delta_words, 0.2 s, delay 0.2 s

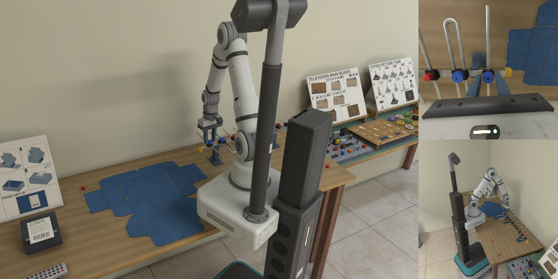R 21 872 1525, 0 100 0, -83 0 -55, 33. Base. Camera 1003, 1 49 87, 100 -2 0

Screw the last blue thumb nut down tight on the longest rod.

R right 0 ccw 17 open 7 B500500500
